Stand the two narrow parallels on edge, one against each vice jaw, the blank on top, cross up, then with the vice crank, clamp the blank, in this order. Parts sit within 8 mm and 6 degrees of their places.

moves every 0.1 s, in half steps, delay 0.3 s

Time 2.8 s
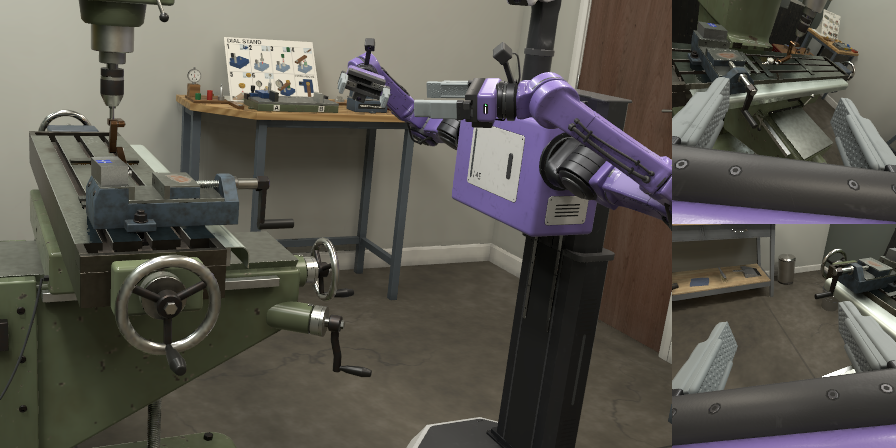C515 R527553740496518402403475499094e581585845 L546539616406510532529477593094e670576595

hold
B501500503
B503500510
B506500521
B510500533
R498500496 L500502497 B513501543
L501502496 B516501552
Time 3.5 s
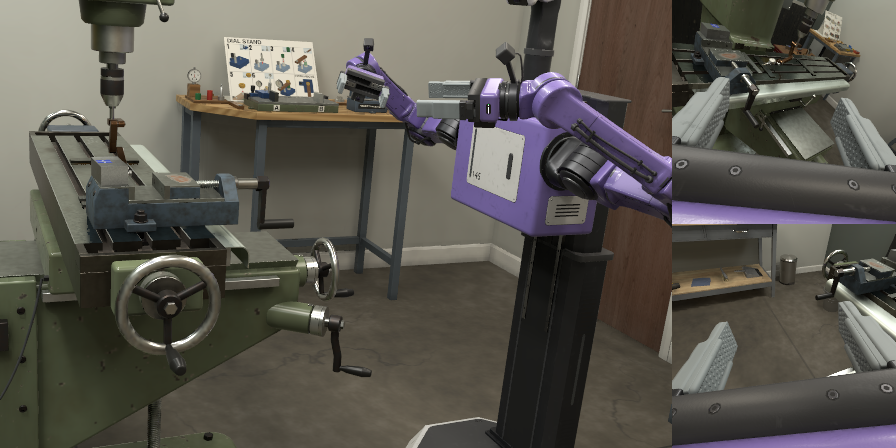C515 R526553738498518402403475497094e579585845 L547539615405510530527478594094e671576595

B518501560
B520501567
B522502573
R500500497 L501500499 B523502578
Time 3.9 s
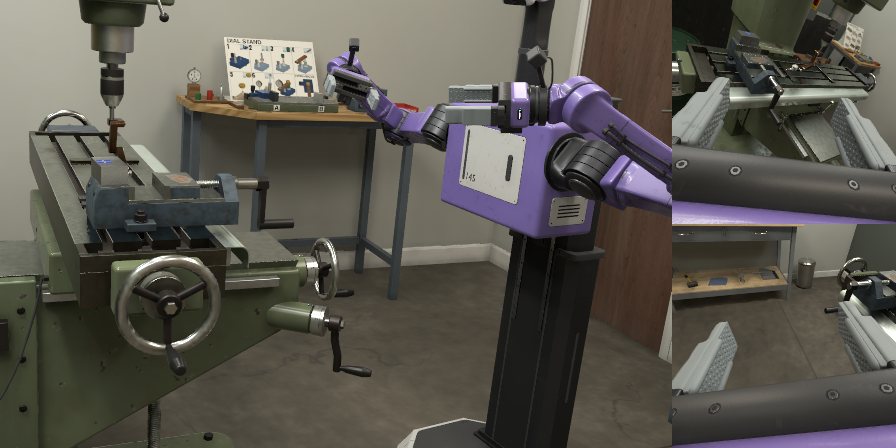C515 R520553721511518402404475485094e561584835 L557539602402510517514478596094e681576598

B524502580
B525502581
B525502582
B525502581
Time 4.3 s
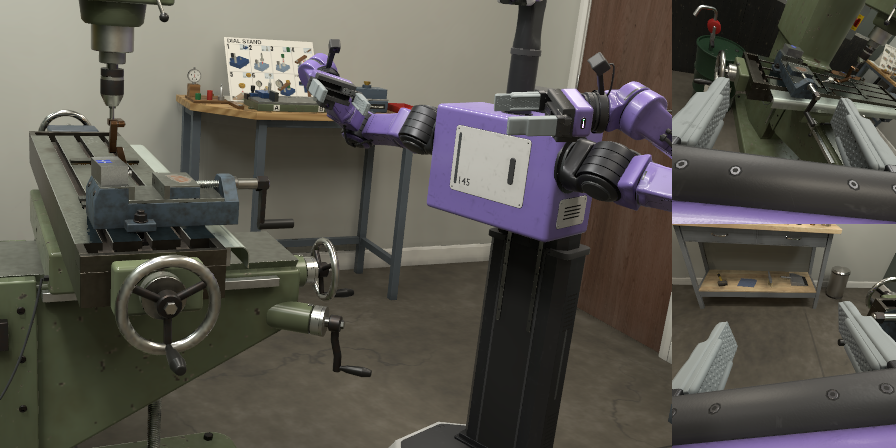C515 R515553692532518407410475464094e531584813 L578539584401510495493478597094e699576607

B524502578
B522502574
B520502568
B519501561
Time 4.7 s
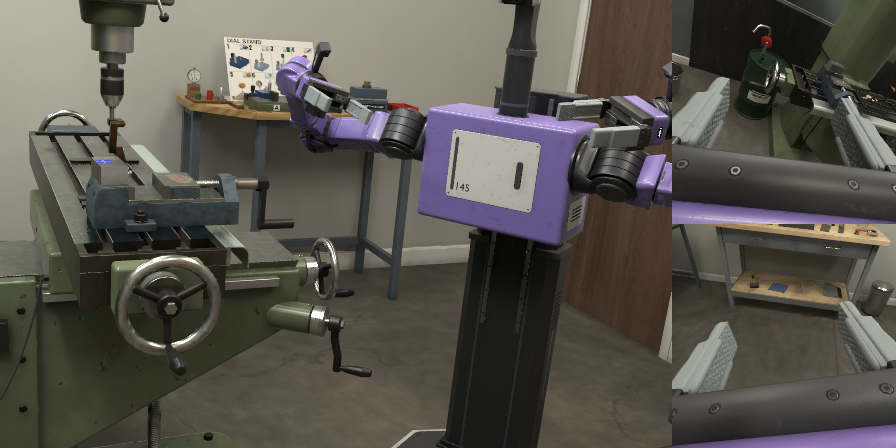C515 R517553660553518417421475444094e503584782 L604539569405510472470478593094e716576622

B517501553
R499500501 B513501545
B510501536
R500498506 L500498503 B507501525
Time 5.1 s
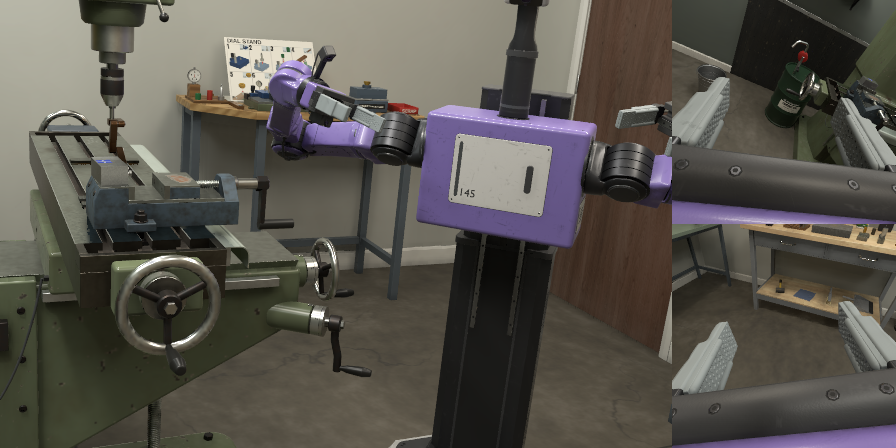C515 R524553635568518429433475430094e487584750 L627539563412510454453478585094e727576636

L497498503 B504501514
R497500503 L494498500 B504501502
B511500488
B523500472
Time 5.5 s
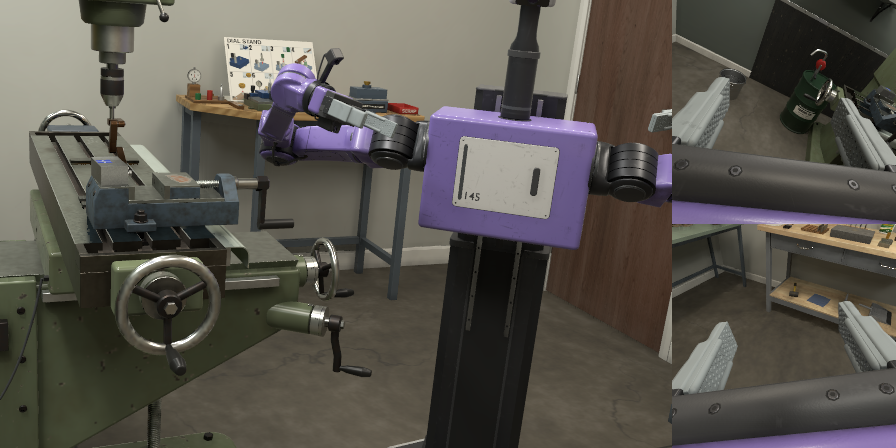C515 R530553623575518436440475424094e481584732 L639539561417510446445477580094e732576645

R497502494 B537499455
L494506489 B548498441
R494504495 L493504490 B556497430
B561496425
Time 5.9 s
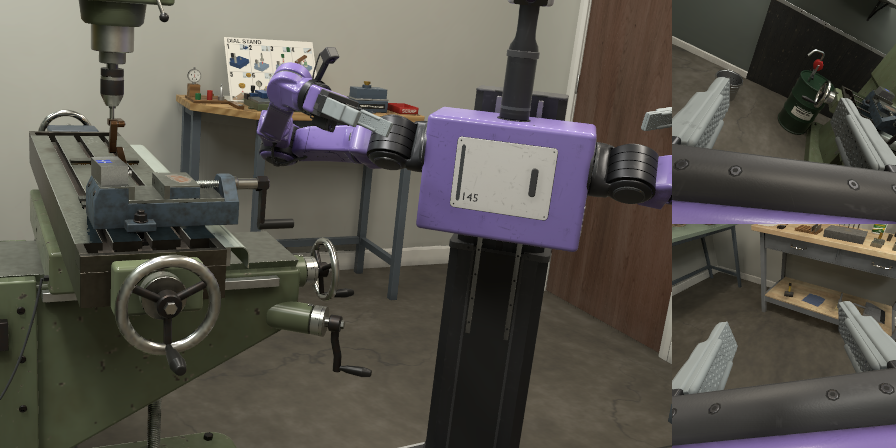C515 R525553622572518433437475426094e480585731 L631538555414510449448478583094e729576637

L496498502 B563495422
B562495424
L497500500 B558496430
B551496440
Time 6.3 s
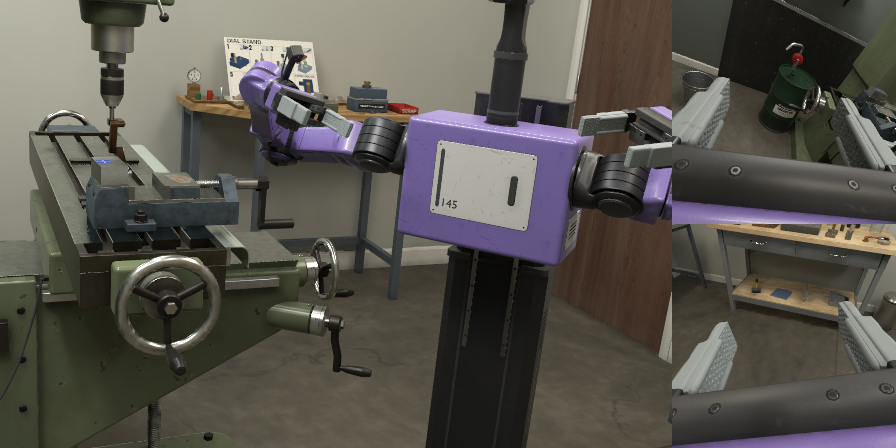C515 R503553616557518420424475440094e481585732 L594539530406510467466478591094e709576595

B541497451
B529498467
R504496504 L509496505 B515499485
B505499493
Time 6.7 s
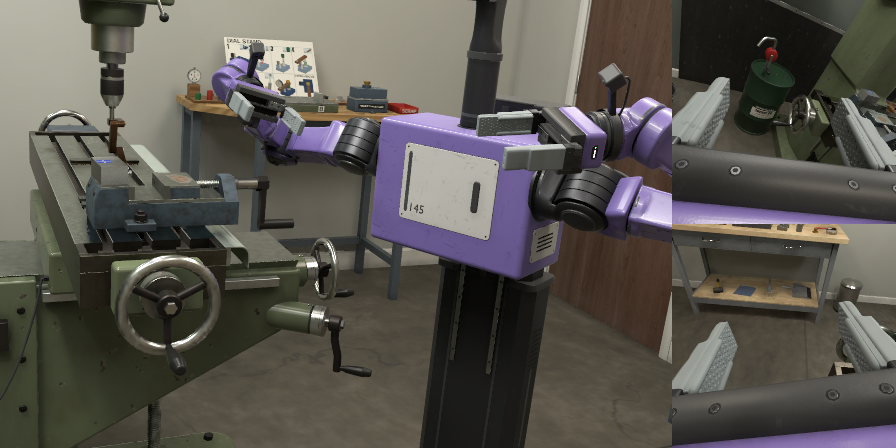C515 R481554616541518410414476456094e483585734 L553539513402510486484477596094e678575553

R507496501 B500499490
L506498503 B499499477
R497502500 B499499464
L494502500 B500499453
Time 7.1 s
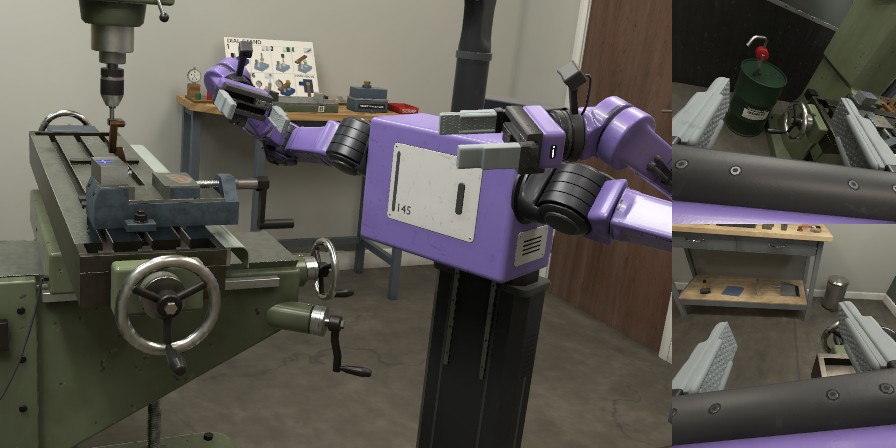C515 R476553616536518409412475460094e483585735 L543539511401510491489477597094e666576542

L496500502 B500499443
B500499435
B500499428
R500500503 L499500501 B500499424
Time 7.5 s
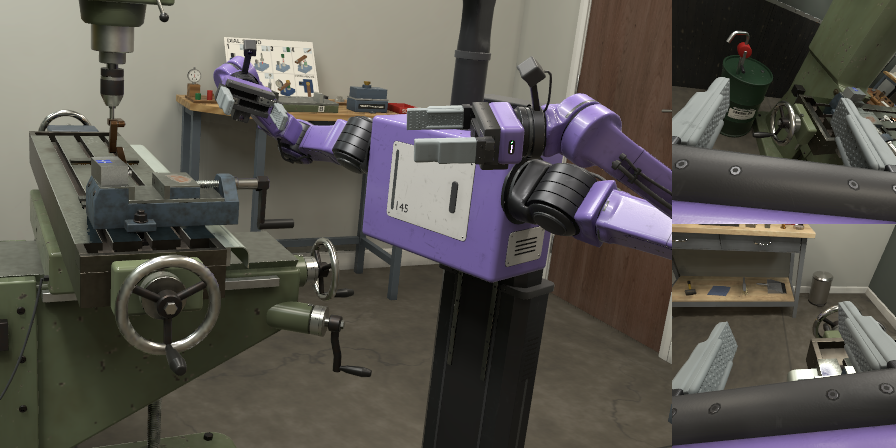C515 R473553628526518405408475470094e492585743 L529539516401510502500478597094e656576534

B500499421
L499500501 B500499419
B500499419
B500499422
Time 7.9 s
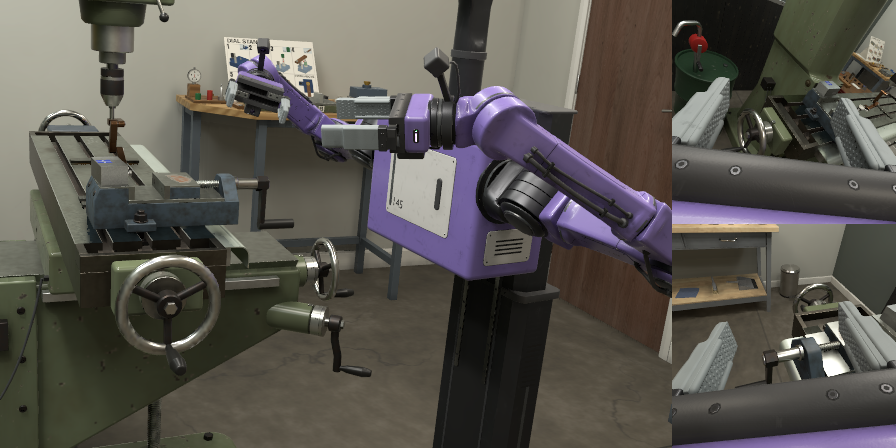C515 R472553651505518402404475490094e514585759 L502539529403510523520478595094e632576521

B500499426
B499499432
B499499440
B499499449
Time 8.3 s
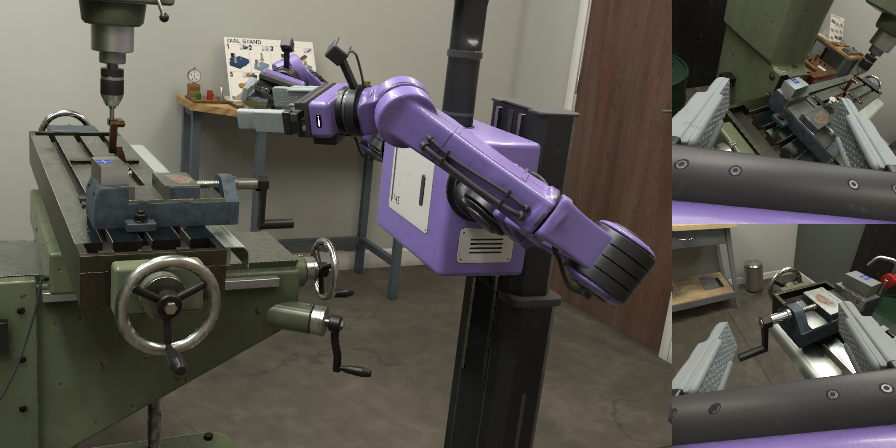C515 R476553675483518403404475513094e542585771 L477539550411510545542478588094e601576512

B500499459
L500500497 B500499470
R497500497 L501500496 B500499482
hold
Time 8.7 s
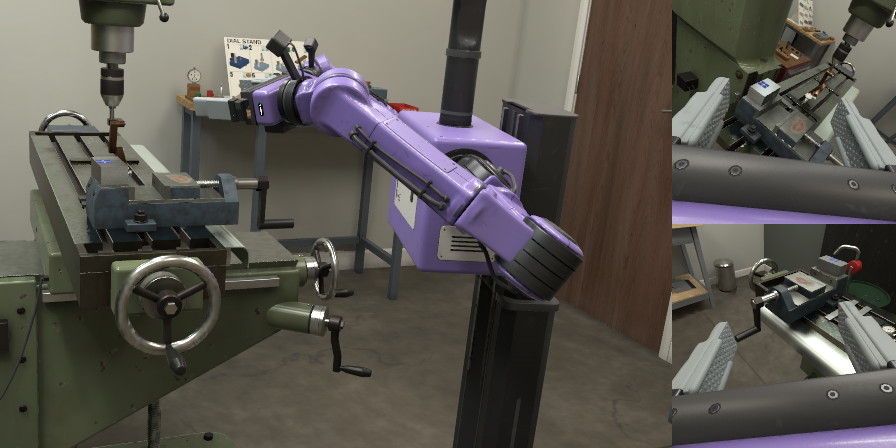C515 R483553692467518407407475529094e565585775 L463539569420510559556478580094e577575510

hold
L503500497
hold
R500500500
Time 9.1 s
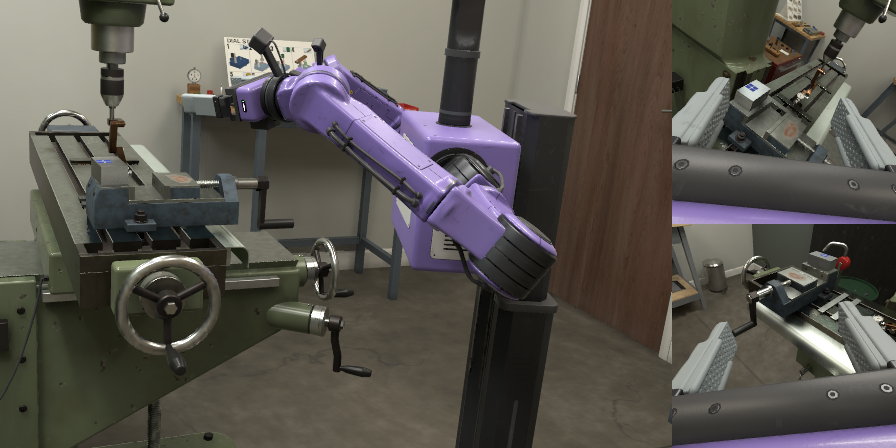C515 R485553696462518409409475533094e573585776 L460539574423510563559478577094e568576510

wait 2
B500500500
R501492493496498502500
R501474479489492503500
R500448459478486507500
R497422438468482508500
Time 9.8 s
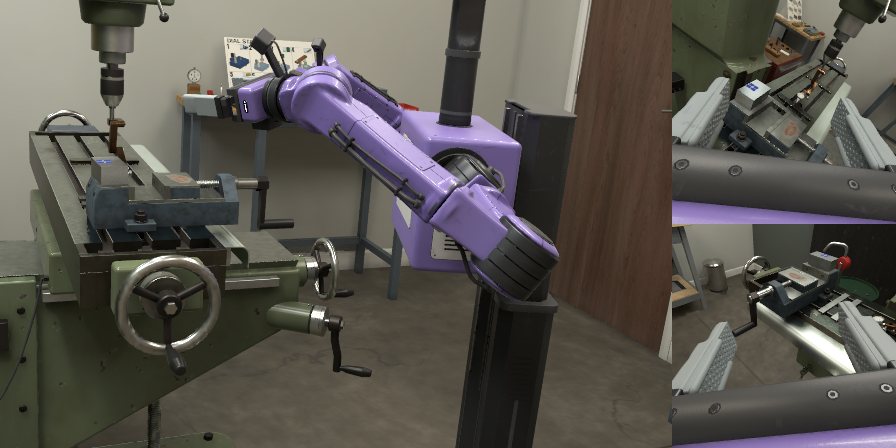C515 R485553696462518409409475533094e573584776 L460539573423510562559478577094e569576510

R494400421456482509500
R486384411451484506500
R473380405446490499500
R453392400450498489500
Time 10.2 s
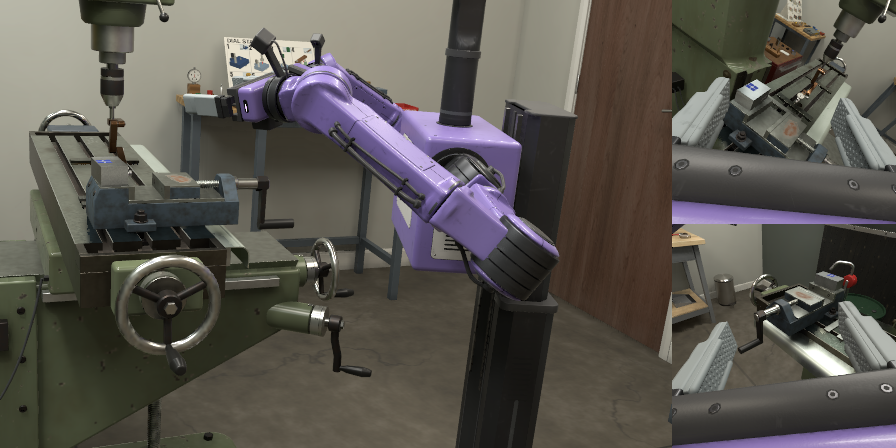C515 R485547691468508406408476530094e568583777 L460539573422510562559478577094e569576510

R432418394459510479500
R410456388475522469500
R397504384493534461500e401392460
R395554387514542456500e411388449
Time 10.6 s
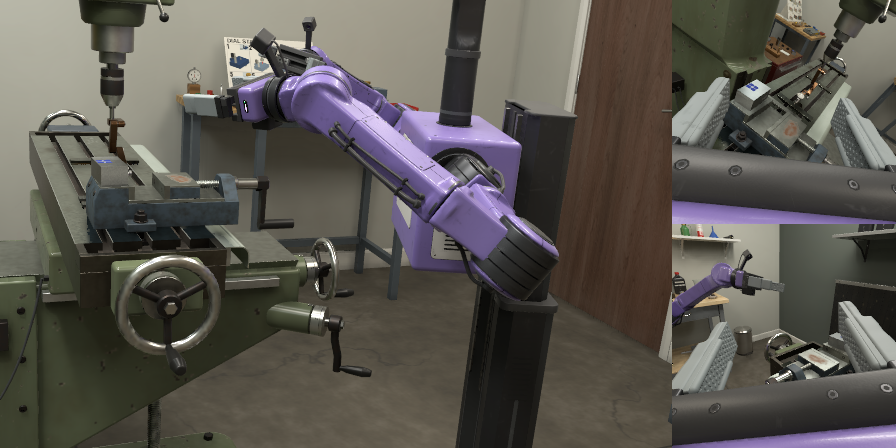C515 R482528676475481405406482528094e553573778 L460539573422510562559478577094e569576510

R402602397536546452500e425386439
R419640414553546451500e438390432
R438660438563542455500e450398430
R459662462568536459500e463410431
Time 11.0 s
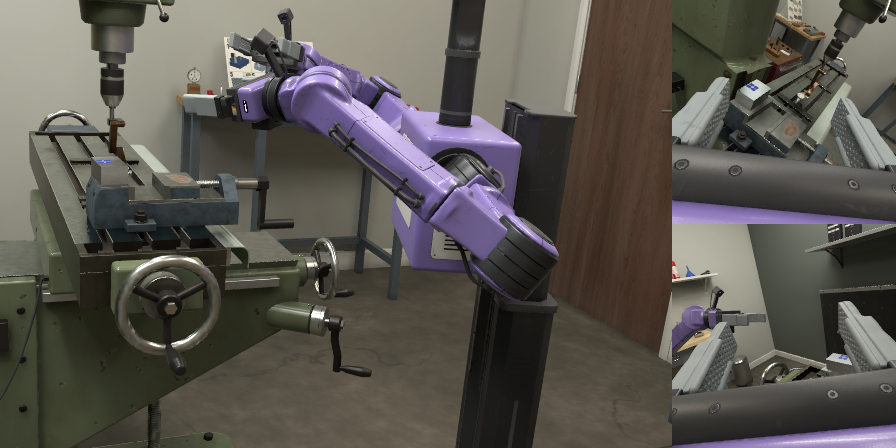C515 R466524658459479411409503542094e536556773 L460539573422510562559478577094e569576510

R478648483565530465500e473422437
R491624498555522469500
R500592506543516477500
R502556507526510486500
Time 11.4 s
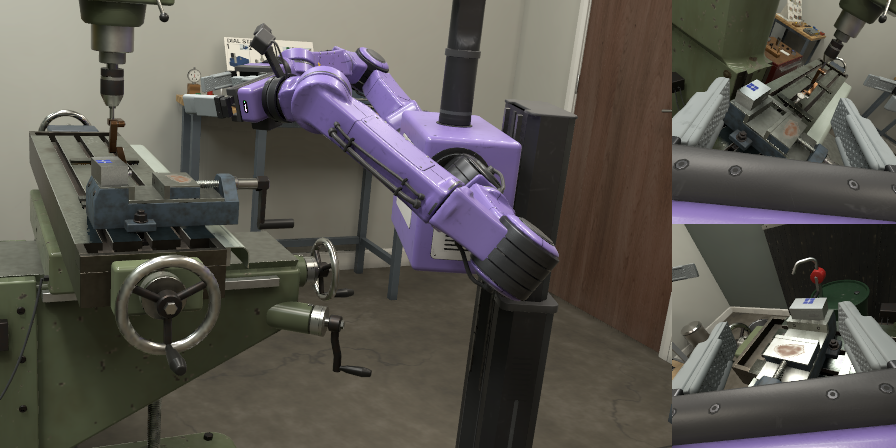C515 R454547646438517423423508563094e527540763 L460539573422510562559478577094e569576510

R503528506
hold
hold
R500500500501500499500
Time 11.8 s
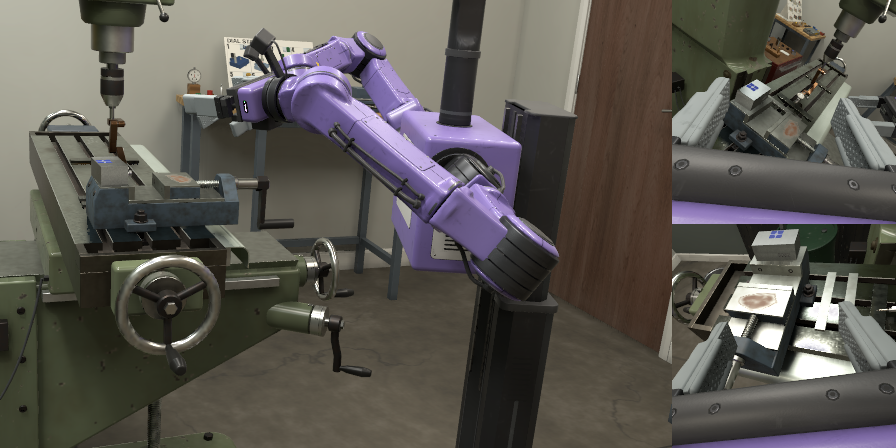C515 R453564645436545438431501572094e524531755 L460539573422510562559478577094e569576510

hold
R499500499501500499495 L500500500500500500496
R490504496503502497500 L500504508501500496500
R476506494505506494483 L504510520502500489489
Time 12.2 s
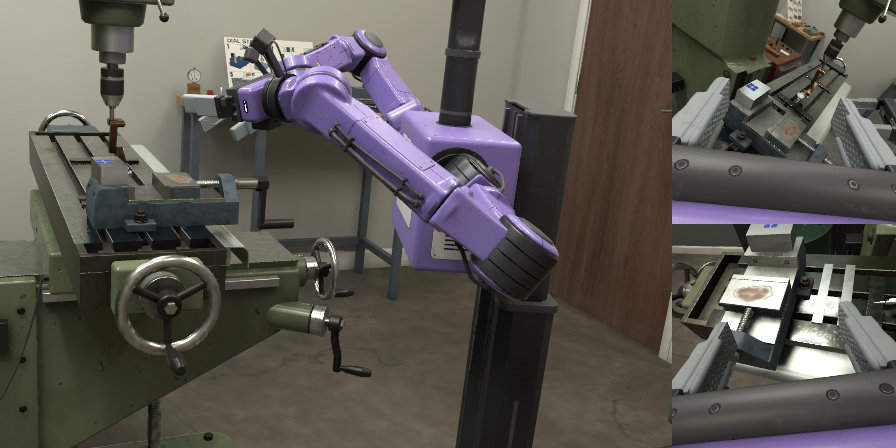C515 R454565646436547439432500573094e524531755 L460539573423510562559478577094e569576510

R451512488511512485500 L505520539503500476500
R428518480515518478487 L508530556504500466492
R413522474517522472500 L510536569505500459500
R405524473519526471488 L512538573507498454492
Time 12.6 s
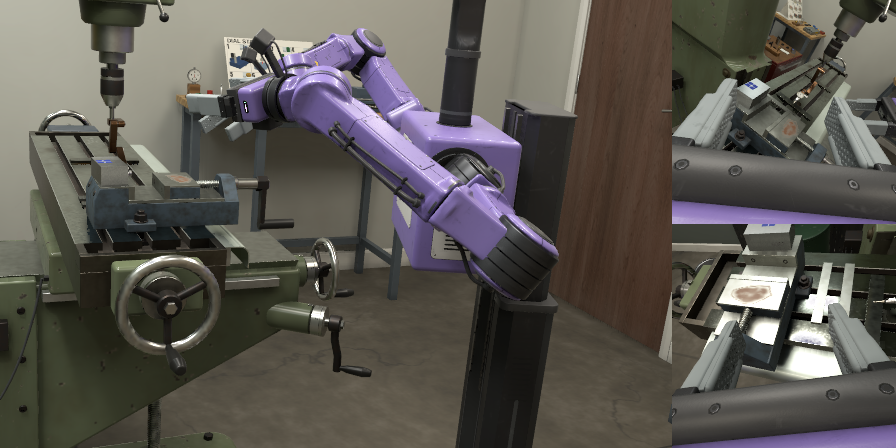C515 R452566645436549441432500574076e523530753 L460540574423511562559476577082e569575510

R405522473520526472500 L512538576507498454500
R405522473521526471487 L513538577507498454491
R407522471521526471500 L515538576507500454500
R408522473520524469494 L515538576508500453492
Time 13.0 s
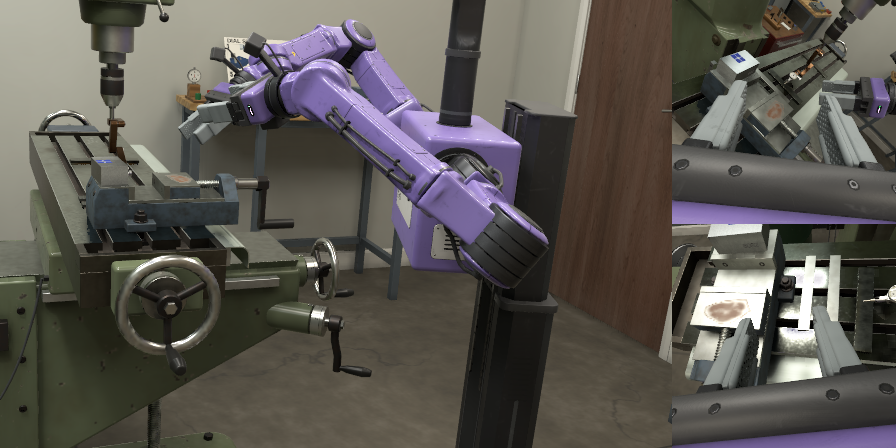C515 R439569642437562453441502581051e516525740 L462545584426525563552462576066e564571510

R423518475517522475500 L513538574508500453500
R440514480512516481500 L515538576507500454492
R463508487508510488500 L516536577507500454500
R483504495504506496500 L517536579507500454491
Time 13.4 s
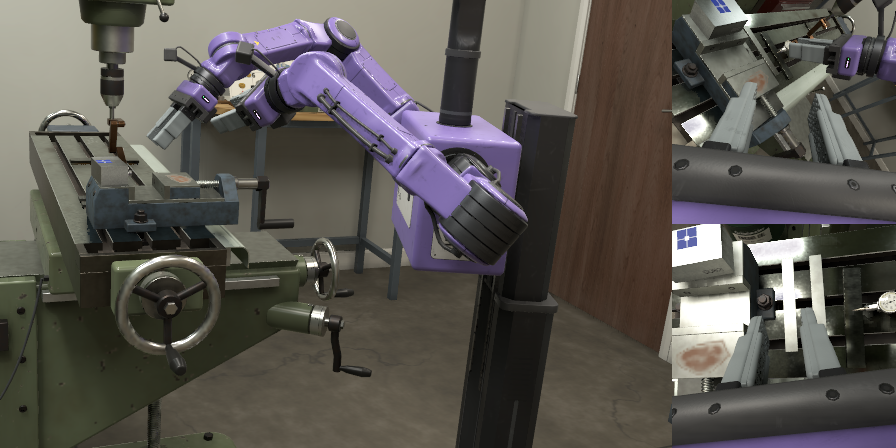C515 R424573638444577469454501589032e506525722 L464551596435541564540448575049e556564511

L517536579507500454500
R499500501 L516536577507500454496
L514530565507500460500
L512524552504500469500
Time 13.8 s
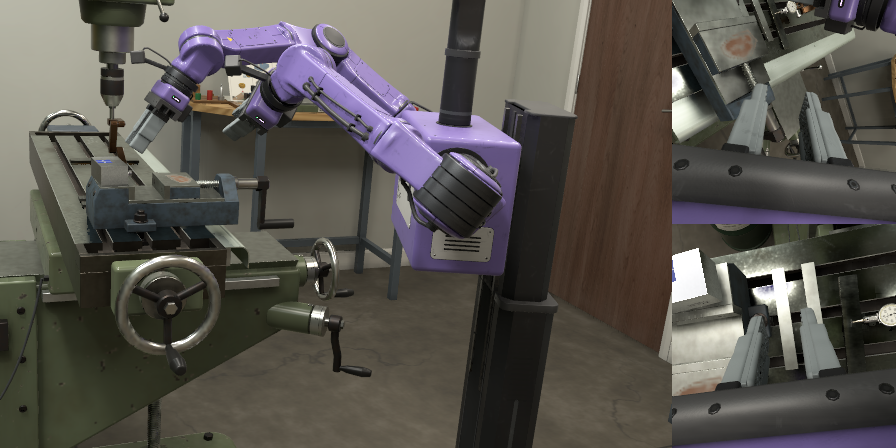C515 R416575635449583478460500592032e501528710 L466557609447554565525436573032e547556514

L508514532502500480500
hold
L502502507
hold
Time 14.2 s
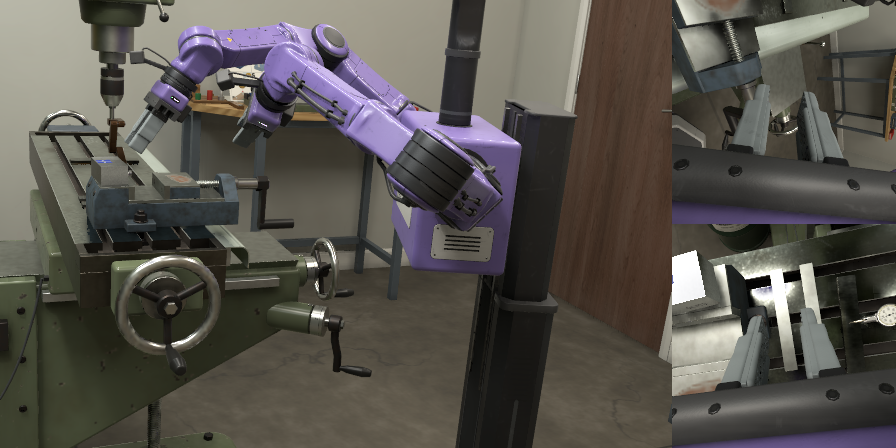C515 R416575635449583478461500592032e501528709 L469562620460563567509430571028e539550518

hold
L500500500
R497504497
R488518492501500496500 L500498500
